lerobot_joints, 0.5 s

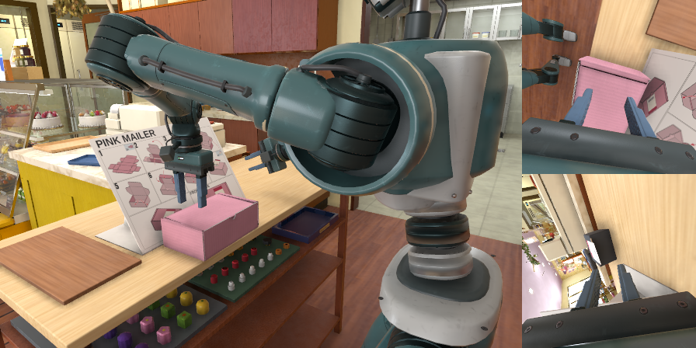R joints 90 63 -122 105 -9 -39 24, 591 -331 105, 91 1 -41, -41 5 -91, 28. L joints 108 18 -120 90 109 -67 -25, 479 69 126, 0 0 -100, 100 4 0, 53. Torso joints 435. Base. Camera -103 640 430, 53 -79 -29, -83 -55 -2
{"right_j1.pos": 89.5, "right_j2.pos": 63.0, "right_j3.pos": -122.0, "right_j4.pos": 104.7, "right_j5.pos": -8.7, "right_j6.pos": -39.0, "right_j7.pos": 23.6, "right_grip.pos": 26, "left_j1.pos": 108.4, "left_j2.pos": 18.2, "left_j3.pos": -120.1, "left_j4.pos": 90.0, "left_j5.pos": 109.1, "left_j6.pos": -67.0, "left_j7.pos": -24.7, "left_grip.pos": 48, "t1.pos": 434.9, "forward.pos": 0.0, "left.pos": 0.0, "turn_left.pos": 0.0}

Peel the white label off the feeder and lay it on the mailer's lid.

{"right_j1.pos": 88.1, "right_j2.pos": 44.6, "right_j3.pos": -120.8, "right_j4.pos": 76.0, "right_j5.pos": -1.2, "right_j6.pos": -27.0, "right_j7.pos": 22.6, "right_grip.pos": 26, "left_j1.pos": 108.4, "left_j2.pos": 19.2, "left_j3.pos": -120.5, "left_j4.pos": 88.2, "left_j5.pos": 109.0, "left_j6.pos": -67.5, "left_j7.pos": -27.3, "left_grip.pos": 43, "t1.pos": 435.0, "forward.pos": 0.1, "left.pos": 0.0, "turn_left.pos": 0.0}
